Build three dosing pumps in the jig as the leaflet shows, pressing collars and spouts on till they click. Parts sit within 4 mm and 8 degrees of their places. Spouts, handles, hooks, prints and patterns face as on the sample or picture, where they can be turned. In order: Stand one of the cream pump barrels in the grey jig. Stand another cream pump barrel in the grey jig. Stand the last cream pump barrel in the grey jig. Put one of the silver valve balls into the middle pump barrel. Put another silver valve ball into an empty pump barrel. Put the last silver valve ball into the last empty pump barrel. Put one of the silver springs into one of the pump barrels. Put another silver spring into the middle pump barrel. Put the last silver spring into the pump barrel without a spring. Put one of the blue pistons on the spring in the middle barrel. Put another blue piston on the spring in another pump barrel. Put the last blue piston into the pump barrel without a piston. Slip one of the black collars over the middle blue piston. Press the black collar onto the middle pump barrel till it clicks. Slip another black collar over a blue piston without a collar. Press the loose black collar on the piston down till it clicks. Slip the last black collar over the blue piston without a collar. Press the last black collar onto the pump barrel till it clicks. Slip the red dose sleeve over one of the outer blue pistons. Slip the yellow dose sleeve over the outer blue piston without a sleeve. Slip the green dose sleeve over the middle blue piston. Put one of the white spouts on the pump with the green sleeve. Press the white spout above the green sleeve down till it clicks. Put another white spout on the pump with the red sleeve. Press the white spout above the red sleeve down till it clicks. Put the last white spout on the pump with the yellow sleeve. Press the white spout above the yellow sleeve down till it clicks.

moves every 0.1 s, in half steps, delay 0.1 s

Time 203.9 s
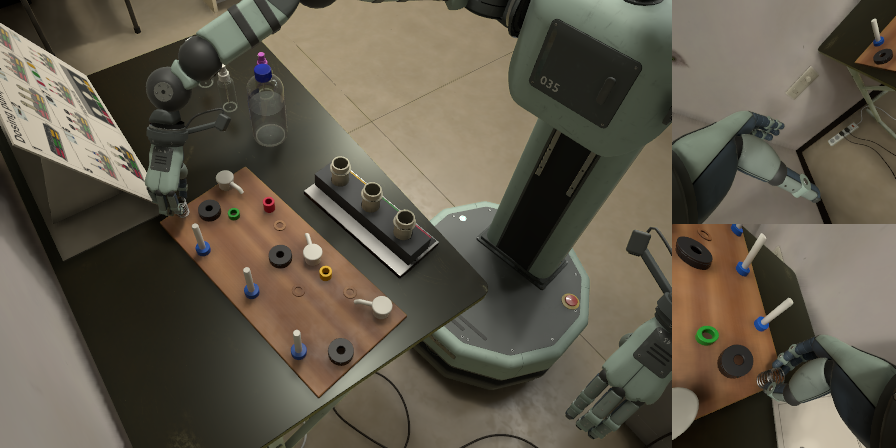C556 R433696395499600502480501402019t513522605i520553605m505554606r492534555e495622453 L577651300499600500573501568081t513510603i518411604m503411605r489410602e661590323

R502490501
R503474502t500507499m500496499r500500498
R521462506
R551458512500496500500r500500498
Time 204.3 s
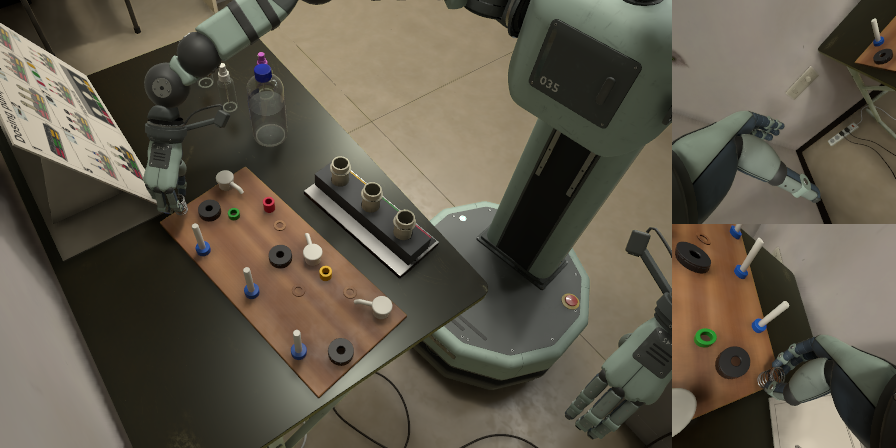C556 R434692395499600502480501402018t513523605i521553606m505554606r492534552e495618455 L577651300499600500573501568081t513510603i518411604m503411605r489410602e661590323

R579462516500494500500e507444569
R595466518500494500500
R601470521500492500500i499496499r500501499
R601470521500492500500
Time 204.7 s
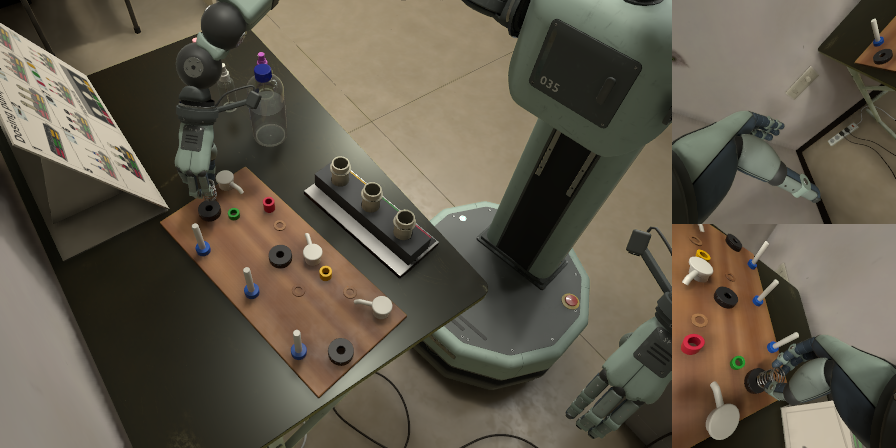C556 R452684399499600501485501401018t513523605i520553606m505553606r492534550e498606471 L577651300499600500573501568081t513510603i518411604m503411605r489410602e661590323

R602470519501494498500
R602470519501494498500
R601472521501492498500
R601470521500492500500
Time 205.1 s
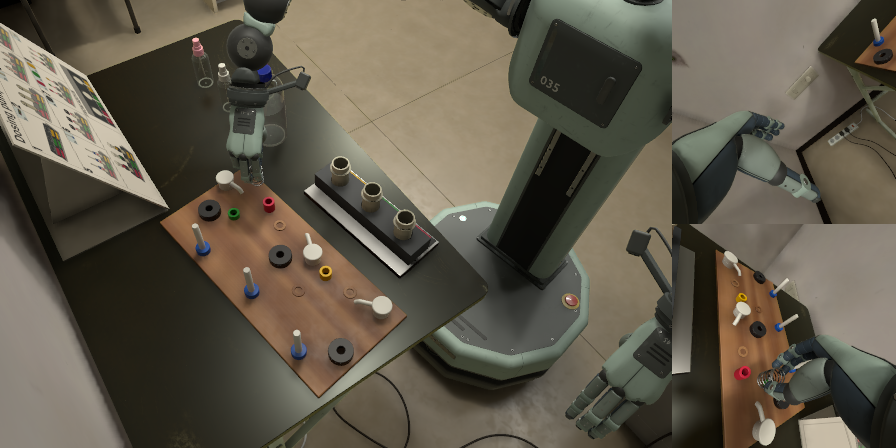C556 R473678402499600502489501401018t513523605i520553606m505553606r492535550e503602485 L577651300499600500573501568081t513510603i518411604m503411605r489410602e661590323

R600470522500494500500e519504553
R601470521500494500500e517508546
R596472520501492498500
R589476519501492498500
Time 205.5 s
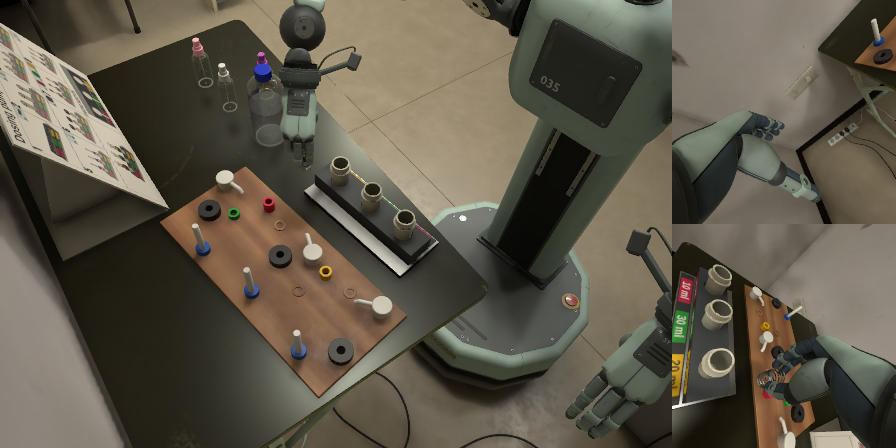C556 R494672406498600501494501400018t513523605i520553606m505553606r492535550e507603495 L577651300499600500573501568081t513510603i518411604m503411605r489410602e661590323

R570490514501494498500
R544508509
R519516505
R506510502498498499500
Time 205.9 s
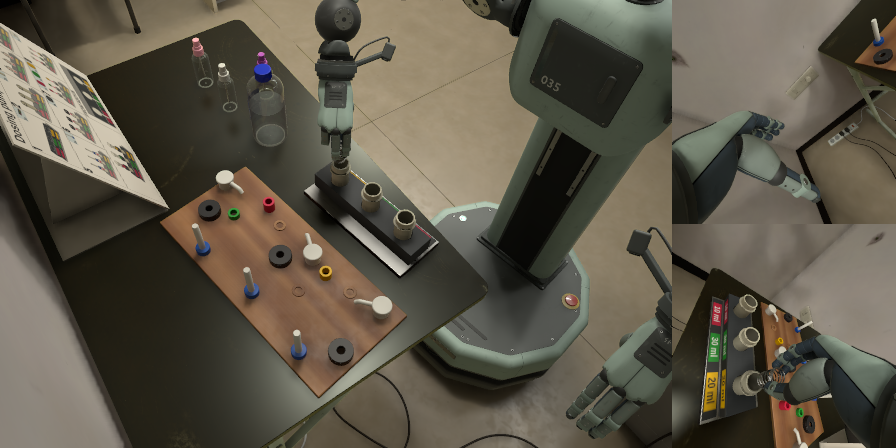C556 R504673408499600502497502400018t513523605i520553606m505553606r492535550e508604498 L577651300499600500573501568081t513510603i518411604m503411605r489410602e661590323

hold
R502498501500500500500
hold
hold
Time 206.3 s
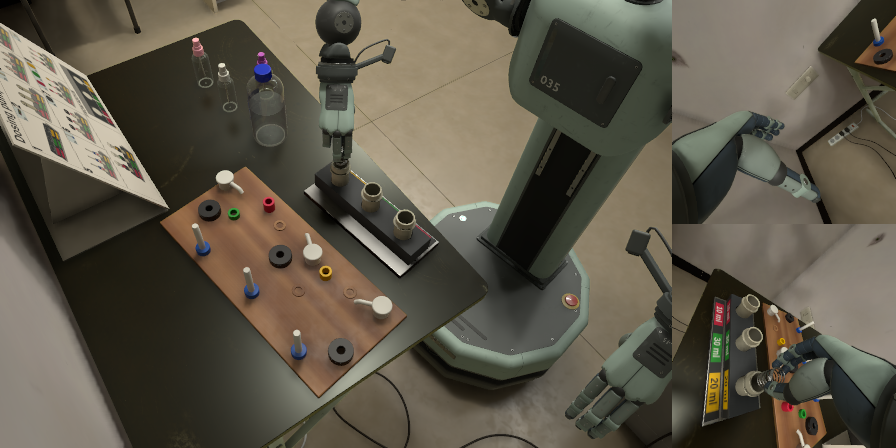C556 R505673408499600502497502400018t513523605i520553606m505553606r492535550e508604498 L577651300499600500573501568081t513510603i518411604m503411605r489410602e661590323

R502506504500500497500
R499514507498500496500
R501516506
R500514503
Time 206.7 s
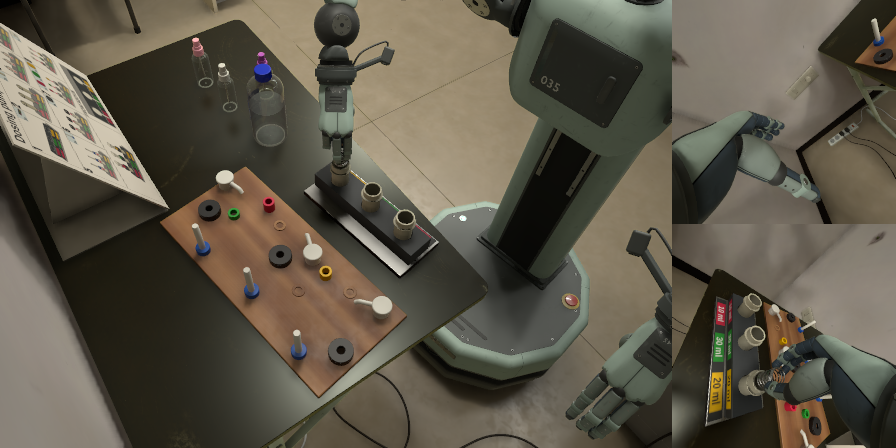C556 R504675409501600501497501400018t513523605i520553606m505553606r492535550e508606499 L577651300499600500573501568081t513510603i518411604m503411605r489410602e661590323

R502516501
R502518501
hold
hold
